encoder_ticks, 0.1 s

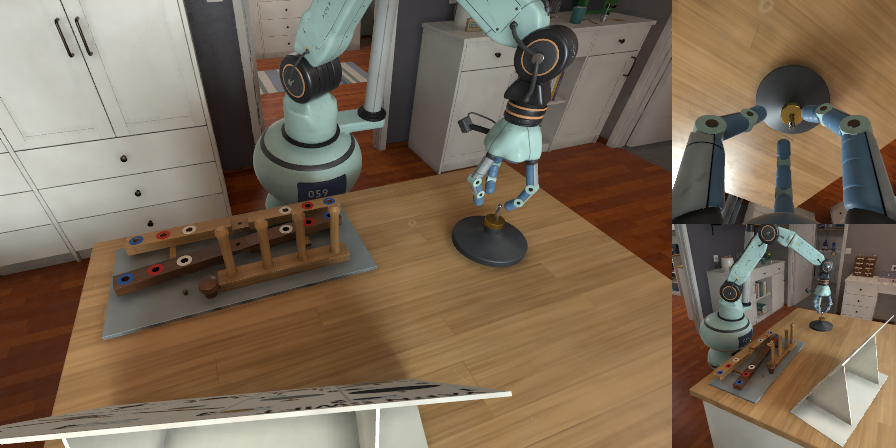R joints -28 22 94 -10 57 -58, 444 219 117, 1 -7 -100, -2 100 -7, 47, tips 0 -31 147, 27 16 146, -28 15 147. Torso joints 235. Base. Camera 896 -249 515, -74 25 -63, 32 95 0
1731,2301,3112,1939,2701,1385,47,0,-31,147,27,16,146,-28,15,147,235,0,0,2048

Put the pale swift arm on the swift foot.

1761,2253,3175,1916,2701,1369,47,0,-31,147,28,16,146,-27,15,147,235,0,0,2048
